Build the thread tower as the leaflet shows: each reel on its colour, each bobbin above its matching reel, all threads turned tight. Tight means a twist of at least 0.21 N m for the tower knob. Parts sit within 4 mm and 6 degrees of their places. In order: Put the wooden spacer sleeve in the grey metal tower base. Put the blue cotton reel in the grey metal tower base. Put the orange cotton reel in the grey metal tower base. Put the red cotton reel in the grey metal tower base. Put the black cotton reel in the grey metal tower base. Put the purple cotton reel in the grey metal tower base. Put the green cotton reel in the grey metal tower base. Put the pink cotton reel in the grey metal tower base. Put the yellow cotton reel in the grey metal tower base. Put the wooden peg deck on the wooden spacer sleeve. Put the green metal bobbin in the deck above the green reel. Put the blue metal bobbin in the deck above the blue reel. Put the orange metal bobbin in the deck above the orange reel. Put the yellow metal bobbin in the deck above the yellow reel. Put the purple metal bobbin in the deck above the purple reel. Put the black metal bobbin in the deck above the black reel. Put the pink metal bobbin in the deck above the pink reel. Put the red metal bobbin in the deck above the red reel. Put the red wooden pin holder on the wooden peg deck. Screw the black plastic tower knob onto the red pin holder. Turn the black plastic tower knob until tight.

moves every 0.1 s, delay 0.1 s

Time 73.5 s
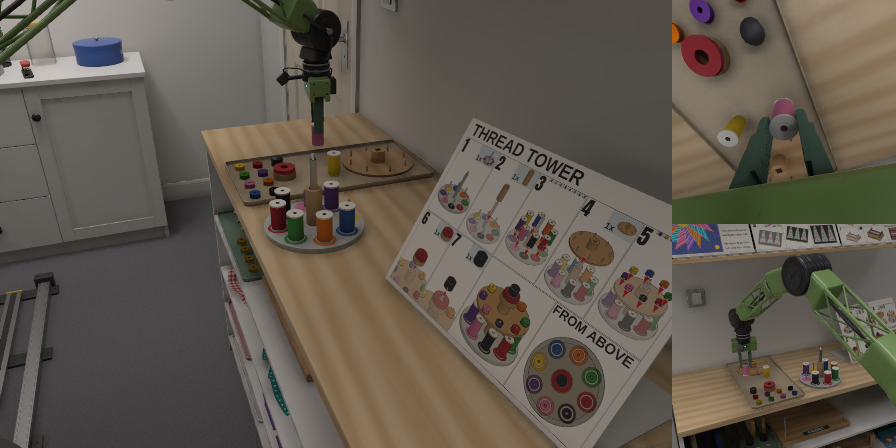C528 R488614580500600500481500598030e408495518

R497487455
R497491449
R497494447
R496494447
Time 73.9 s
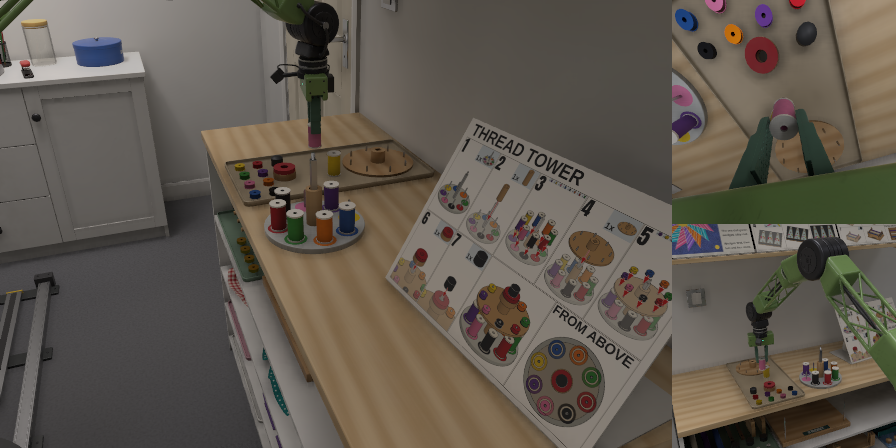C528 R487610559500600501481499598030e406483505

R496494447
R497494446
R497494446
R497494447
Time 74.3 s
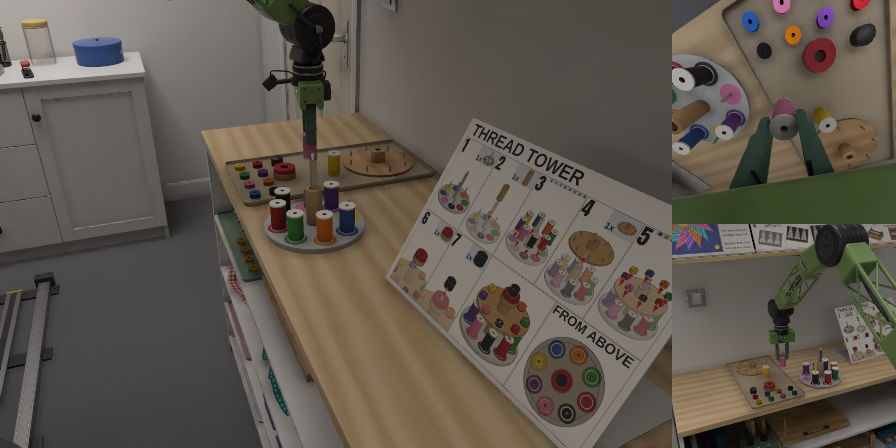C528 R486607535500600501481499598030e404474491

R497497450
R497502454
R498509467
R499513481
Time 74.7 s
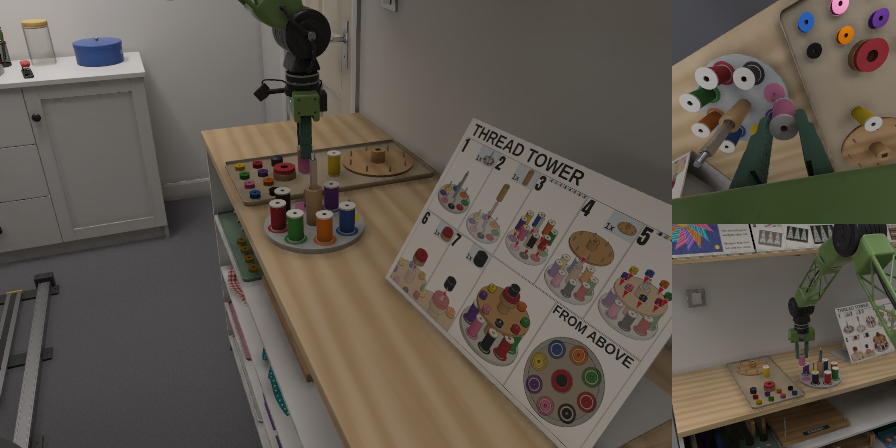C528 R484608516500600501481499598030e404469481

R500512493
R499507498
R500503500
hold
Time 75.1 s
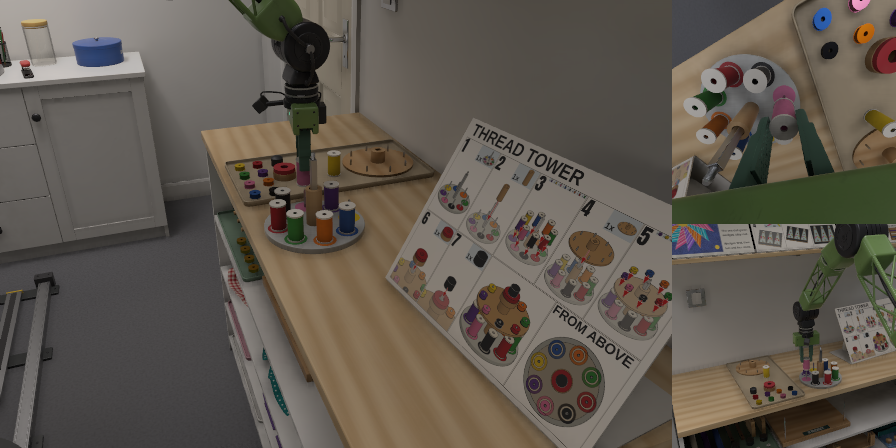C528 R484611514500600500481500598030e406470480

R500501501
hold
R500500500
hold
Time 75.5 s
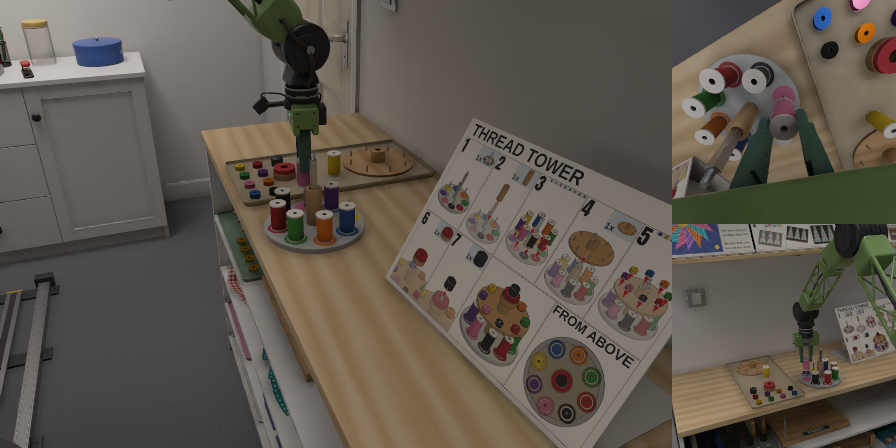C528 R484612514500600500481500598030e406470480

R500500500
R500504501
R500508500
R500509500
